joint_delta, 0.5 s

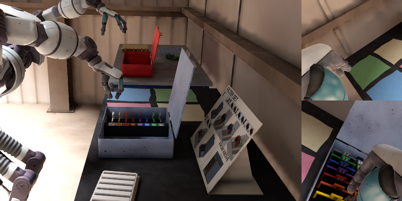R joints 10 126 33 132 -104 58 -97, 639 -249 1022, 3 2 -100, 99 -16 3, 1, tips 21 43 153, 24 73 155, 9 55 93. L joints 64 106 -2 112 117 -62 9, 588 457 1210, 12 -20 -97, -95 25 -17, 119, tips 21 13 152, 30 -130 154, 6 -130 154. Torso joints 305. Base. Camera 745 -1747 1535, 4 94 -34, 100 -3 3

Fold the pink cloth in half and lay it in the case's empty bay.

R501501500500501501500501t500500500i500499500m500500500 L634401366506517492409500 B500500500
